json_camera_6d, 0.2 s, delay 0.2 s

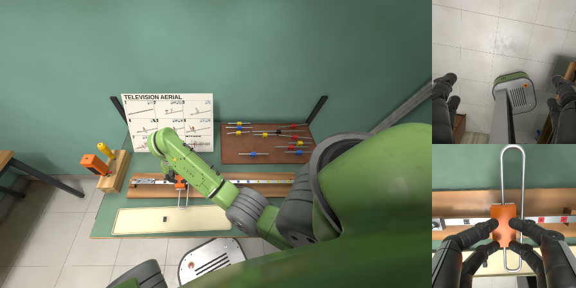R -154 139 709, 0 57 82, 100 0 0, 13, tips 18 -15 146, 18 14 147, -18 14 147, -18 -14 147. L -485 615 338, 0 57 82, -15 -81 57, 126, tips 18 74 147, 18 -74 147, -18 -74 147, -18 74 147. Base. Head -25 55. Camera 764, 0 -57 -82
{"right": {"position": [-0.154, 0.139, 0.709], "rotation": [-0.005, -0.822, 0.569, 1.000, -0.003, 0.004], "gripper": 0.013, "thumb": [0.018, -0.015, 0.146], "index": [0.018, 0.014, 0.147], "middle": [-0.018, 0.014, 0.147], "ring": [-0.018, -0.014, 0.147]}, "left": {"position": [-0.485, 0.615, 0.338], "rotation": [-0.989, 0.121, -0.089, -0.150, -0.810, 0.567], "gripper": 0.126, "thumb": [0.018, 0.074, 0.147], "index": [0.018, -0.074, 0.147], "middle": [-0.018, -0.074, 0.147], "ring": [-0.018, 0.074, 0.147]}, "base": [0.000, 0.000, 0.000], "head": [-0.436, 0.961]}

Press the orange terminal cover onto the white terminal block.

{"right": {"position": [-0.155, 0.142, 0.714], "rotation": [-0.004, -0.823, 0.568, 1.000, -0.003, 0.004], "gripper": 0.014, "thumb": [0.018, -0.015, 0.147], "index": [0.018, 0.015, 0.147], "middle": [-0.018, 0.014, 0.147], "ring": [-0.018, -0.015, 0.147]}, "left": {"position": [-0.485, 0.615, 0.338], "rotation": [-0.989, 0.121, -0.090, -0.150, -0.810, 0.567], "gripper": 0.126, "thumb": [0.018, 0.074, 0.147], "index": [0.018, -0.074, 0.147], "middle": [-0.018, -0.074, 0.147], "ring": [-0.018, 0.074, 0.147]}, "base": [0.000, 0.000, 0.000], "head": [-0.436, 0.961]}
